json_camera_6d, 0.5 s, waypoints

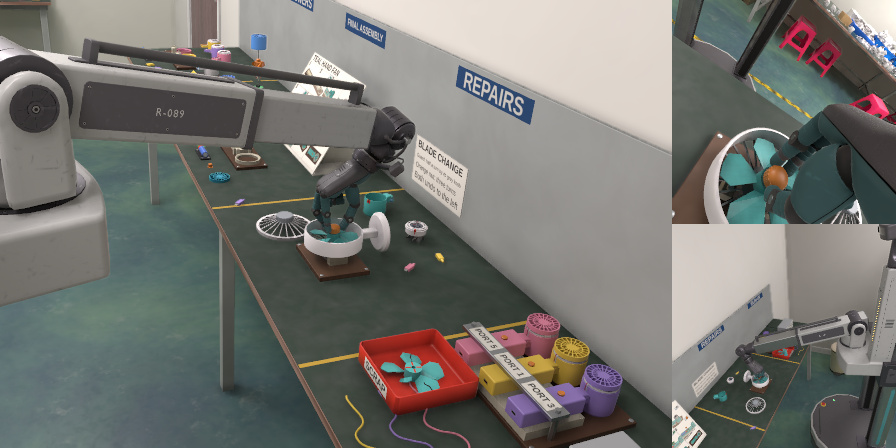R -3 2 1417, -6 89 44, -97 5 -24, 17, tips 14 31 122, 24 63 123, 6 63 123, -9 30 74, -17 31 65. Base. Camera 712, 7 -90 -44
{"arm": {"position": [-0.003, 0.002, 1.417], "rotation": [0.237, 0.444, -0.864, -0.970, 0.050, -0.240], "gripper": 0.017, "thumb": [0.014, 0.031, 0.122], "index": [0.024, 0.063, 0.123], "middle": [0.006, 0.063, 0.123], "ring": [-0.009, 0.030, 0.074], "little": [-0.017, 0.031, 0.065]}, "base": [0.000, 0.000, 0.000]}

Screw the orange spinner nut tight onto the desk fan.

{"arm": {"position": [-0.003, 0.001, 1.417], "rotation": [-0.715, 0.266, -0.646, -0.696, -0.356, 0.623], "gripper": 0.003, "thumb": [0.016, 0.042, 0.118], "index": [0.023, 0.056, 0.121], "middle": [0.006, 0.055, 0.120], "ring": [-0.008, 0.028, 0.067], "little": [-0.016, 0.031, 0.059]}, "base": [0.000, 0.000, 0.000]}
